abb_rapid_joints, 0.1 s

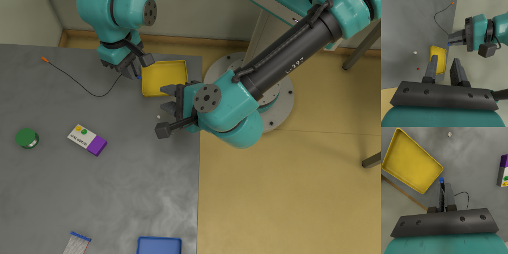R joints -11 50 86 -9 44 100, 706 -116 892, 3 24 -97, 99 13 6, 7. L joints -6 53 72 48 60 129, 719 30 944, 1 -87 -49, -50 -43 75, 30. Camera 962 254 1533, -34 -22 -91, -64 77 5
T_ROB_R: MoveAbsJ [-11.5,49.7,85.6,-8.8,44.5,99.8], vmax, fine, tool0;
T_ROB_R: g_MoveTo 6.6;
T_ROB_L: MoveAbsJ [-5.9,53.5,71.9,48.1,59.6,128.5], vmax, fine, tool0;
T_ROB_L: g_MoveTo 29.9;

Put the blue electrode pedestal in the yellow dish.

T_ROB_R: MoveAbsJ [-13.6,48.4,92.5,-21.0,39.6,105.9], vmax, fine, tool0;
T_ROB_R: g_MoveTo 0.0;
T_ROB_L: MoveAbsJ [-4.6,52.6,72.1,47.4,61.0,128.4], vmax, fine, tool0;
